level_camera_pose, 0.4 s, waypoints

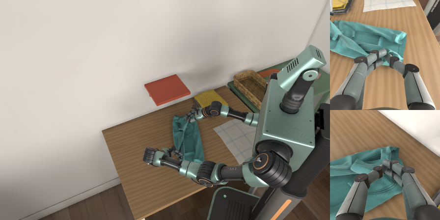R 112 1225 1049, -68 68 27, 27 -11 96, 0, tips 0 -3 146, 12 3 148, -12 6 147. L 47 1216 753, 66 65 37, 37 15 -92, 0, tips 0 8 145, 12 -5 148, -12 -9 145. Base. Camera 1297, -2 74 68, 100 3 0
R528806512432568527527489596000t500500500i500500500m500500500 L512804438566565537537515408000t500500500i500500500m500500500 B500500500

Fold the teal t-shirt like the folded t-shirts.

Rt500507497i500493497m500494497 L505802437t500495498i500508497
